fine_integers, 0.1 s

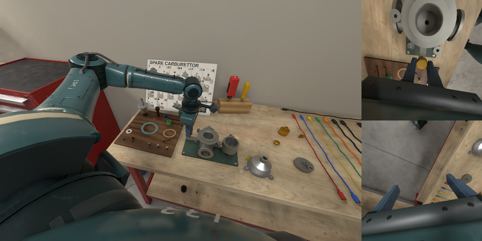R 362 -318 1101, -1 0 -100, 50 87 0, 110. L 440 272 907, 0 0 -100, -95 -32 0, 25. Base. Head 38 42. Camera 96 52 1332, 59 46 -66, 61 -79 0
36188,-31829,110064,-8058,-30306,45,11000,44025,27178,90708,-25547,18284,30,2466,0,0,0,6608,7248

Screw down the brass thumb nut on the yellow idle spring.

36184,-31835,110086,-8059,-30306,43,11000,44024,27177,90708,-20776,23559,29,0,-9,-19,-1,6608,7248
